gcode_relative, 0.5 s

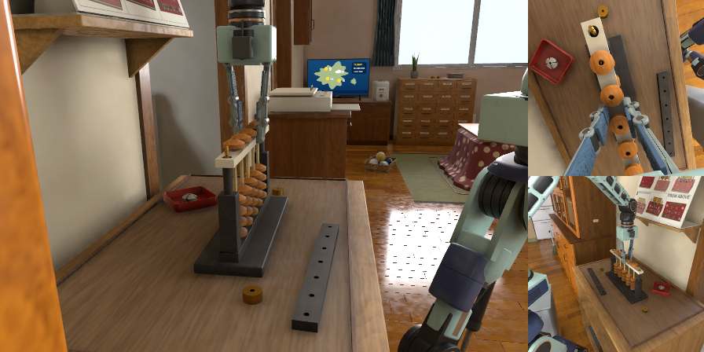R 445 -335 202, 0 0 -100, -74 67 0, 27. Base. Camera 846 346 339, -51 -81 -27, -84 54 -2

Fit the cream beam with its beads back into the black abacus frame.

G91 G1 X0.4 Y0.0 Z-35.4 A0.0 B0.0 C0.0 S19.6
